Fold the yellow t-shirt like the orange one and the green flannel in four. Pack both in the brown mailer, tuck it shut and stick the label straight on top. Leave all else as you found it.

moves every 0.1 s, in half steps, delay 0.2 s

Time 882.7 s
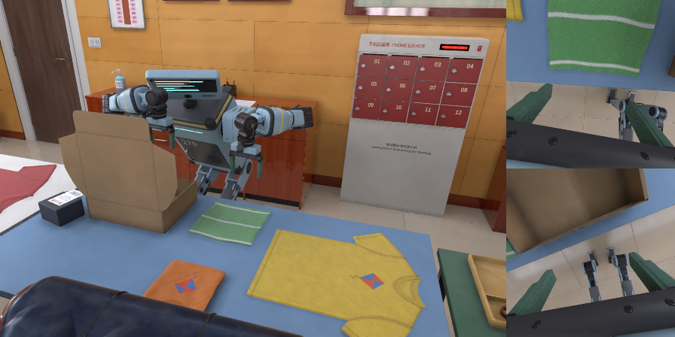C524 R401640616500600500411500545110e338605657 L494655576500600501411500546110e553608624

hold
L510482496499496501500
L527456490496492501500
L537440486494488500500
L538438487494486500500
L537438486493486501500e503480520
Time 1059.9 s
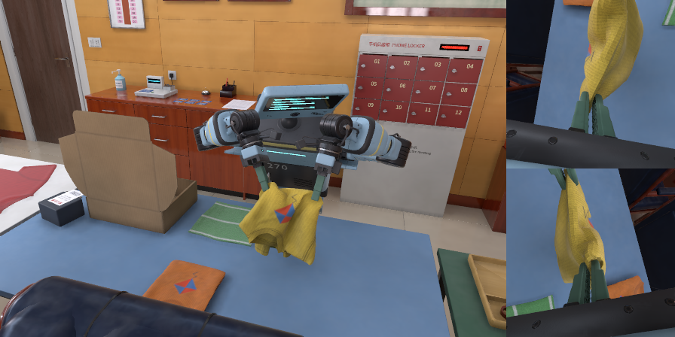C524 R512623481530582451471459414004e458611568 L544626471474590465524541588007e618608528

R478498451477502509500 L480496449479500507500e490508496
R478498445477502509500 L480498444477500509500
R478502439477500509500 L480502441476500507500
R480506441477500509500 L481506442477500506500
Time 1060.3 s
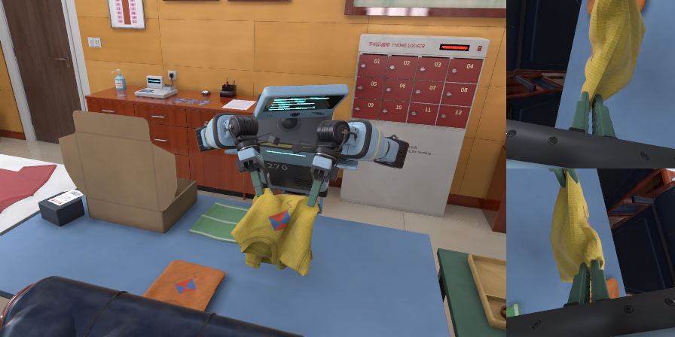C524 R507622470524574437475443422004e460612567 L540625460470581450522557579007e616609527

R483508446477500506500 L484508445479500507500
R487512459480500506500 L488510460479500507500
R494516475483500506500 L493514476483500506500
R500528497 L500526494
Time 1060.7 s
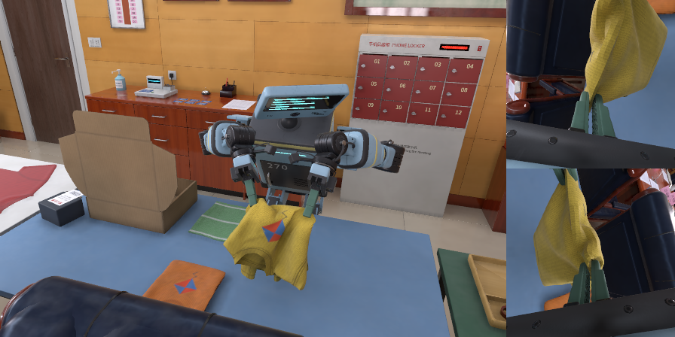C524 R502624458520564426478429433004e463615565 L535626447465570438519570568007e613613525

R503542514500500500500 L504540510500500500500
R504546521506500497500 L509546520506500497500e520510500
R509546525510500496500 L507546524508500497500
R509544528513500496500 L509542528511500497500
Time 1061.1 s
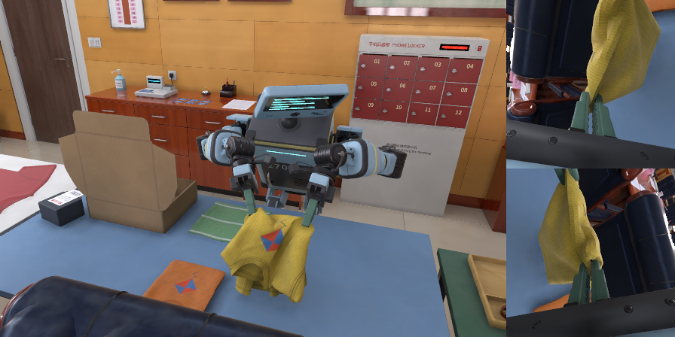C524 R502630456519560422480424438004e459620566 L535632445464565433517575563007e616617525

R510542530516500496500e484506504 L510544530516500496500
R510538532516500496500e484504504 L512540531517500494500
R513536535516500496500 L510538535517500494500
R512538537516500496500 L512538537516500496500
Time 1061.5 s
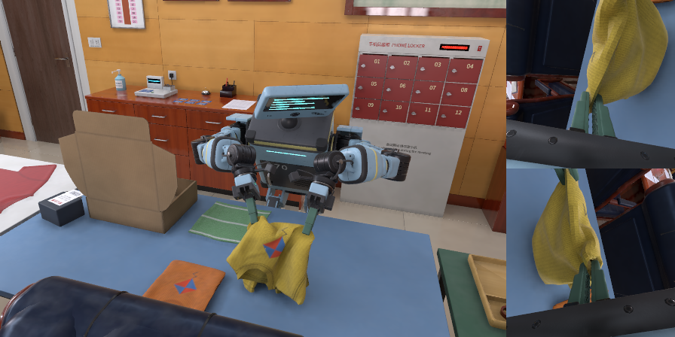C524 R504640462521566428477431431004e455624566 L537642451466571439519569570007e620620525

R512538537516500496500 L512538537516500496500
R513538538517500494500 L512536537517500494500
R512536537517500494500 L510536535517500494500
R512538537518500496500 L512538537517500494500e511502503
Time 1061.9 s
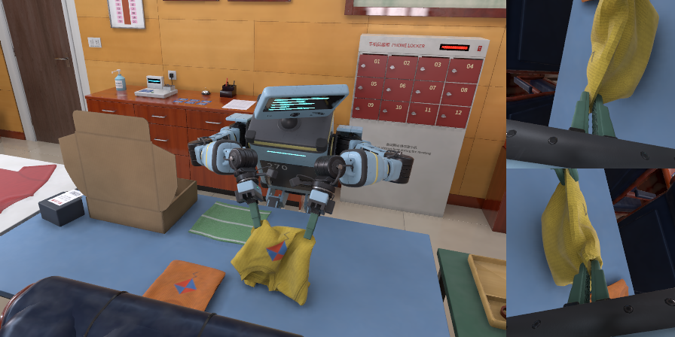C524 R507648470523573436475441424004e451627567 L540651459469579448522559577007e623622525

R512540537518500496500 L513540535517500494500
R512538537517498494500 L512538534518500496500
R510538535520498494500 L510540535520500494500
R509538534520500494500 L510538535520500494500
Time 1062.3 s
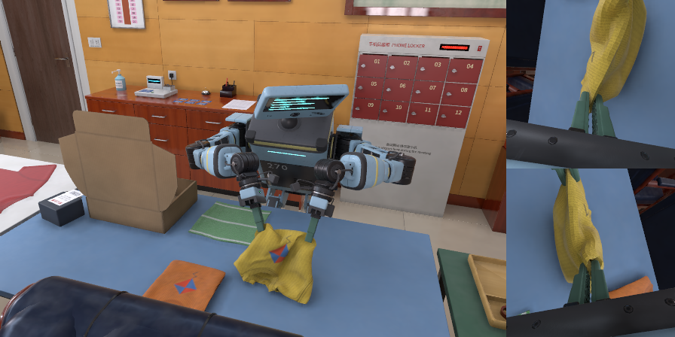C524 R509656478526580445472452417004e449630568 L542659467472587458524548584007e625623526

R510538535520500494500 L512538534520500494500
R512540537521500493500 L512538534520500494500
R512540534521500493500e499514501 L510540535520500494500
R512540534520500494500 L510540532518500493500
